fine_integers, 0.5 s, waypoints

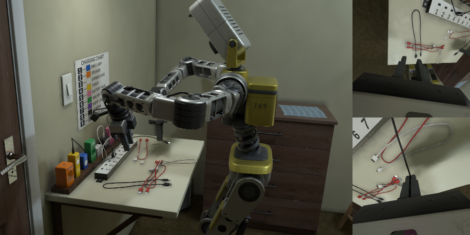R 370 -109 85, -8 13 -99, -29 -95 -10, 2. L 374 316 213, -10 -35 -93, 1 -94 35, 27. Base. Camera -22 1434 672, 19 -94 -29, -98 -21 3
37024,-10913,8491,-29932,4383,1483,227,37407,31589,21252,27846,-170,-1401,2665,0,0,0

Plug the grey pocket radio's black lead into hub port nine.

35187,-22597,12335,-30520,-1219,1759,0,37426,31608,21260,27854,-169,-1398,2665,-5,-3,-4
